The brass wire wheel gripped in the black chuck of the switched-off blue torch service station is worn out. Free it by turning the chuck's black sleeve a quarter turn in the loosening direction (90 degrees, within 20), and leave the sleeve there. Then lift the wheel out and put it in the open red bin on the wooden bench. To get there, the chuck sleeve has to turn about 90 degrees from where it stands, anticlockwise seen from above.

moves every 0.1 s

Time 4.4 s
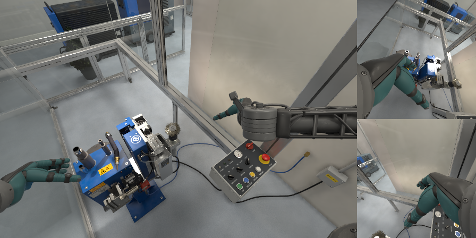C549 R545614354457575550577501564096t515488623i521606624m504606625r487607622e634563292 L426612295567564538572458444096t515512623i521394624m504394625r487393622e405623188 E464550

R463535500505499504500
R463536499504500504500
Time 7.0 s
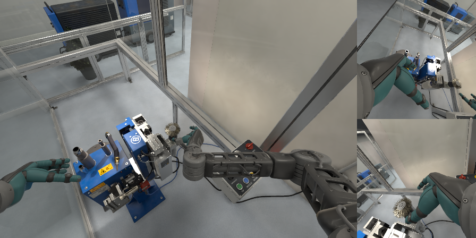C549 R507653354449557564578500563057t515498624i516595625m506544575r490540566e601625300 L426612295567564538572458444096t515512623i521394624m504394625r487393622e405623188 E464550

R488530502513510508500t500512500i500488500e475541472
R488532505513511509500t500510501i500488501m500500499r500500499e471540468
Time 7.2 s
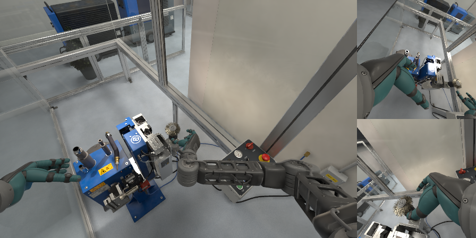C549 R504658355451548572582499557045t515505624i516587625m506544575r490540566e596634295 L426612295567564538572458444096t515512623i521394624m504394625r487393622e405622188 E464550

R487532507513512509500t500505500i500496500r500500499e466536467
R486528512512510508500t500512499i500489499m500500499r500500499e463530470
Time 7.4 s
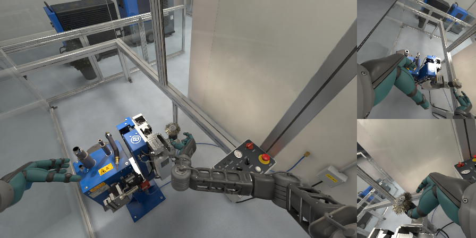C549 R502665356454538580587500550038t515510625i516582626m506544574r490540566e589641288 L426612295567564538572458444096t515512623i521394624m504394625r487393622e405622188 E464550

R486521518510508506500t501522497i501480497m500500497r500500497e463525471
R489514521507506504500t500498500i500503500m500500501r500500501e465520473
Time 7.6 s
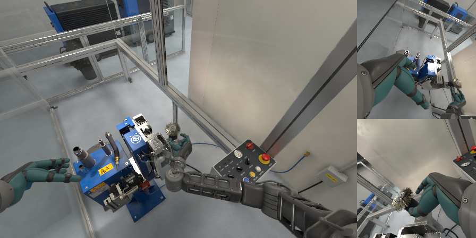C549 R499669359457531584589500546030t515516624i516577625m506544574r490540565e581647282 L426612295567564538572458444096t515512623i521394624m504394625r487393622e405623188 E464550

R491509519504504502500i499511501e470514477
R493505516503502501500m500500502e476509483
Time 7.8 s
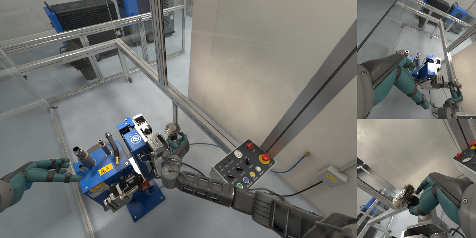C549 R497672364460526588591500542031t515516624i515579625m506544574r490540566e574650277 L426612295567564538572458444096t515512623i521394624m504394625r487393622e405622188 E464550

R495503514502501501500e480506487
R497502509501501501500e487504491
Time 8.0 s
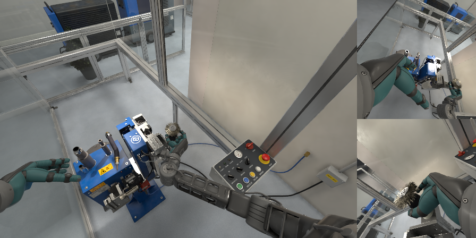C549 R495672367460525588591500541037t515511625i515583626m506544574r490540566e570651274 L426612295567564538572458444096t515512623i521394624m504394625r487393622e405623188 E464550

hold
hold
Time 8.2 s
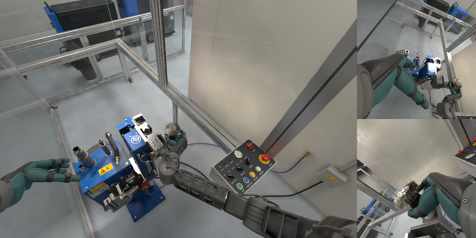C549 R495673368461524589591500541038t515511625i515583626m506544574r490540566e568652273 L426612295567564538572458444096t515512623i521394624m504394625r487393622e405622188 E464550

Rt500502500i500499500
R499500500t500513500i500488500
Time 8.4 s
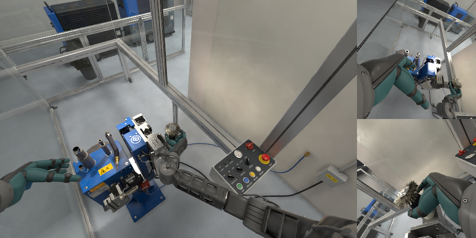C549 R495672368460524589591500541038t515511625i515583626m506544574r490540566e568652273 L426612295567564538572458444096t515512623i521394624m504394625r487393622e405622188 E464550

hold
R499500499t500511500i500488500
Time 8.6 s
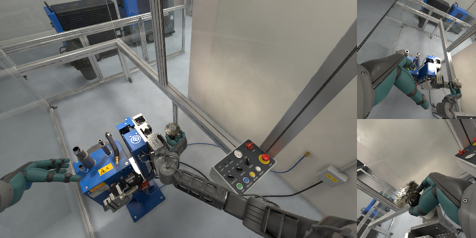C549 R495672368460524589591500541025t515519625i515575626m506544574r490540566e568652273 L426612295567564538572458444096t515512623i521394624m504394625r487393622e405622188 E464550

Rt500499500i500496500
Rt500508498i501490498m500500499r500500499
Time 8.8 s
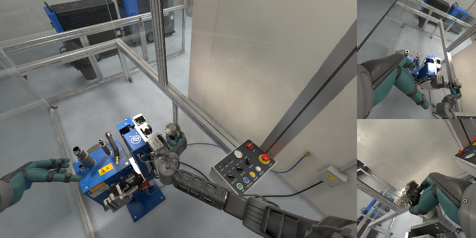C549 R495672368460524589591500541024t515519625i515573626m506544574r490540566e568652273 L426612295567564538572458444096t515512623i521394624m504394625r487393622e405622188 E464550

R500500500500499500500t502522494i503477493m500500497r500500497
R501500501500494500500t503535488i505467487
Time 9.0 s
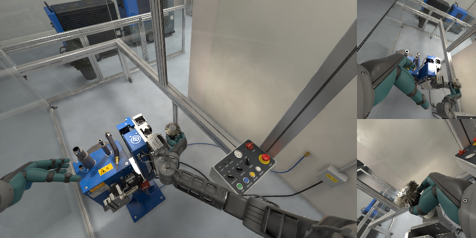C549 R495673368460524588591500541022t515520624i515571625m506544573r490540565e568652273 L426612295567564538572458444096t515512623i521394624m504394625r487393622e405622188 E464550

R502500501500489500500m500500497r500500497
R503500501500484500500t503536487i505466486m500500497r500500497e530498499
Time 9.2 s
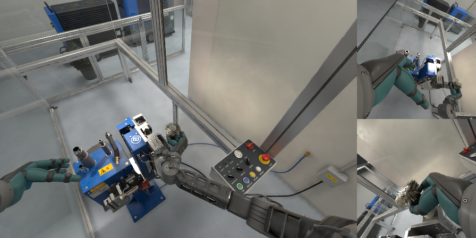C549 R495673368453524585588500548020t515521624i516569625m506544571r490540563e572652273 L426612295567564538572458444096t515512623i521394624m504394625r487393622e405622188 E464550

R504499500501481500500i504467487m500500497e532499492
R505499500501480500500m500500497r500500497e531500488
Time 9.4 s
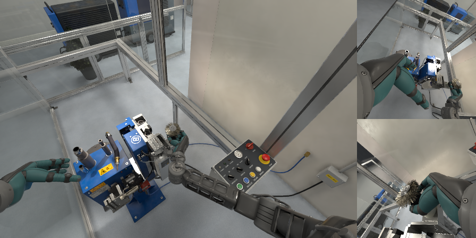C549 R494673368442524578580500559020t516522624i518569625m506544569r490540561e579652272 L426612295567564538572458444096t515512623i521394624m504394625r487393622e405623188 E464550

R505498501501479500500e528500487
R505497502501479500500m500500497r500501497e526499488
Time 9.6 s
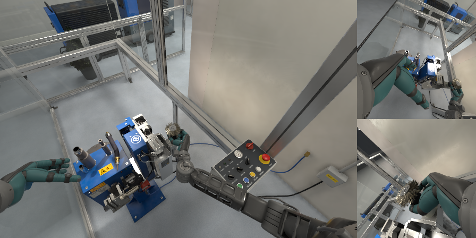C549 R494673368431524568571501571019t516522624i519569625m506544567r490540560e584652269 L426612295567564538572458444096t515512623i521394624m504394625r487393622e405623188 E464550

R505497503501480500500e522498491
R505497503501480500500t503535487m500500497r500501498e520497494
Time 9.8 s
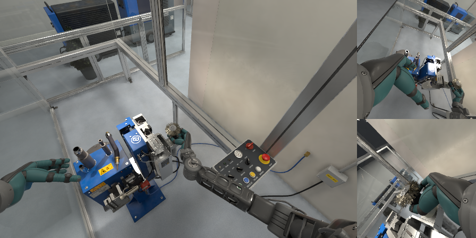C549 R494673368422524558559501580019t516522624i519569625m506544566r490541558e588651267 L426612295567564538572458444096t515512623i521394624m504394625r487393622e405623188 E464550

R505497503501480499500e519495498
R505496504501479500500m500501498r500501498e519493504
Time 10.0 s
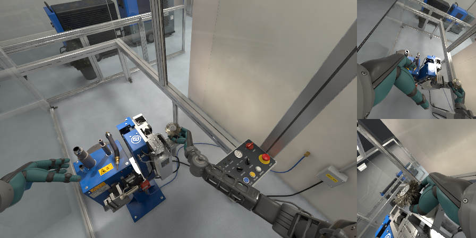C549 R494674368414525545547501588019t516522624i519569625m506544564r490542557e592651267 L426612295567564538572458444096t515512623i521394624m504394625r487393622e405623188 E464550

R505497505501479500500e519490511
R505496505502480500500e519487518
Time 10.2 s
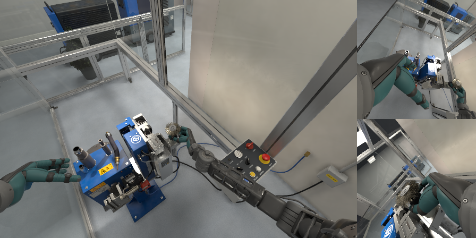C549 R494674368408524532533501594020t516522624i519569625m506545563r490542556e595649269 L426612295567564538572458444096t515512623i521394624m504394625r487393622e405623188 E464550

R504496505502480500500e520482525
R503496506501479500500t504535487r500501500e519478530
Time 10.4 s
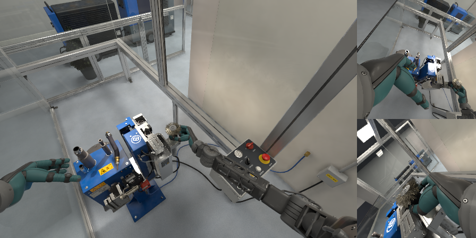C549 R494674368405524518519500598020t516522624i519569625m506545563r490542556e599645274 L426612295567564538572458444096t515512623i521394624m504394625r487393622e405622188 E464550

R503496506501479500500e515476533
R503496506501480500500
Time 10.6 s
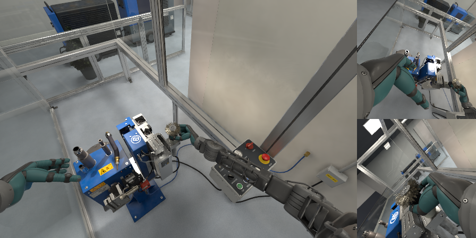C549 R494674368403524504504500600019t516522624i519569625m506545563r490543556e602641281 L426612295567564538572458444096t515512623i521394624m504394625r487393622e405623188 E464550

R503496507501480500500
R502496507501480500500
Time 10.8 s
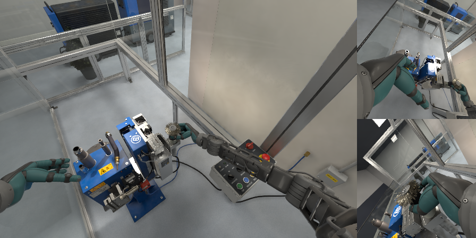C549 R495674368404524489489500599020t516522624i519569625m506545563r490543556e603636287 L426612295567564538572458444096t515512623i521394624m504394625r487393622e405623188 E464550

R502496508501481500500t505535488
R502496508501484500500
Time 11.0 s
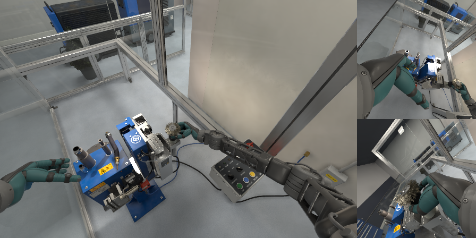C549 R495674368406524476475500597020t517522624i519568625m506545563r490543556e601633293 L426612295567564538572458444096t515512623i521394624m504394625r487393622e405622188 E464550

R502496507501487500500
R502495507501490500500
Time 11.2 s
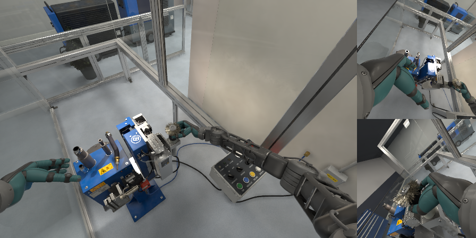C549 R495674368409524467466500594020t517521625i519568625m506545563r490543556e599631296 L426612295567564538572458444096t515512623i521394624m504394625r487393622e405622188 E464550

R503495506500493500500t505537486i501469487
R503495506500496500500
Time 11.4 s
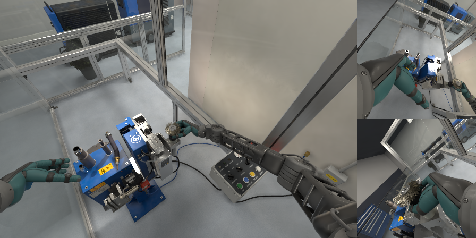C549 R495674368411524462461500592020t517521625i518568625m506545563r490543556e597630298 L426612295567564538572458444096t515512623i521394624m504394625r487393622e405622188 E464550

hold
Rt506536487i503470488
